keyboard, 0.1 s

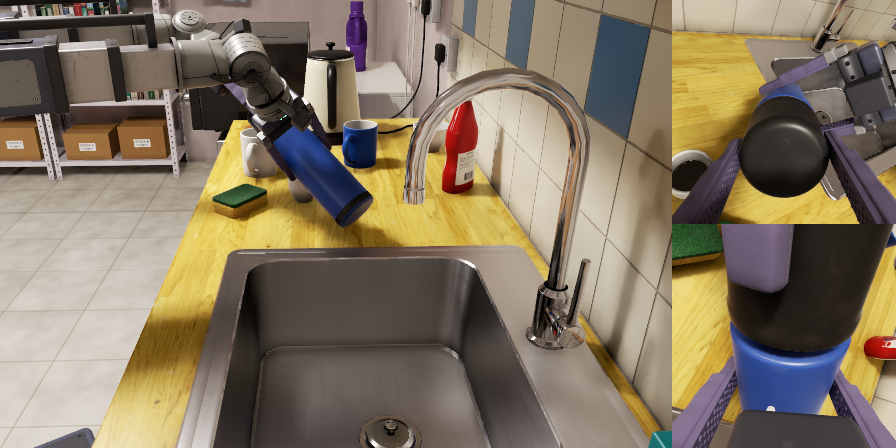R -51 362 1022, 34 81 48, 75 -54 38, 72. L -123 300 1078, 65 55 -52, -34 -40 -85, 71. Camera 1405, 0 43 90, 100 0 0

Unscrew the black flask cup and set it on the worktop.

R> e1 x9 L> w1 k7 q6 j6 x10
